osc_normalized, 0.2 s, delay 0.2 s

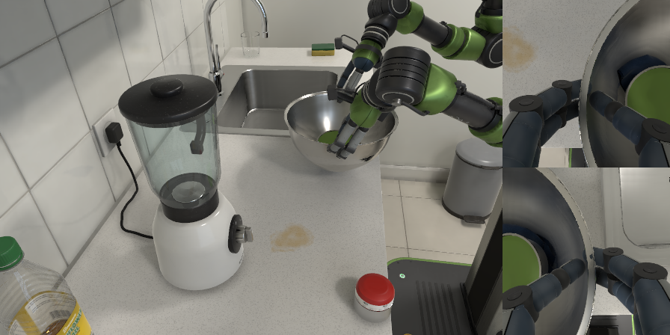R 424 -19 319, 44 7 -90, 3 -100 -6, 0, tips 0 -10 144, 12 5 145, -12 9 147. L 425 224 318, 44 -7 -90, -3 -100 6, 0, tips 0 11 144, 12 -4 146, -12 -7 146. Camera 422 945 784, 21 -78 -58, -97 -21 -7

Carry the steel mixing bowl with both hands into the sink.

[0.068, -0.124, 0.004, 0.000, 0.000, 0.000, 1.00, 0.000, 0.000, 0.000, 0.000, 0.002, 0.006, 0.000, 0.000, 0.000, 0.068, -0.125, 0.004, 0.000, 0.000, 0.000, 1.00, 0.000, 0.000, 0.000, 0.000, 0.000, 0.000, 0.000, 0.000, 0.000]
